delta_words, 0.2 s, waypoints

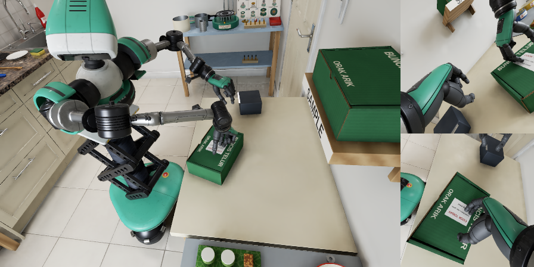R -2 678 624, -26 94 -24, 46 34 82, 59, tips 15 9 125, 24 84 125, 6 82 125, -10 40 66, -22 39 59. L 60 613 842, 33 91 -26, -70 42 57, 17, tips 15 -25 124, 15 -69 125, 7 -43 74, -10 -40 66, -22 -39 59. Base. Camera 784, -8 69 72, 99 11 0

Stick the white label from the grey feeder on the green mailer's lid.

R down 3 near 2 tipnear 1 tipleft 1 open 2t500500500i500500499m499504502r500500499l500500500 L right 1 near 1 tipaway 0 open 1t500500501i500501500m500500500r500500500l501500499 B500500500
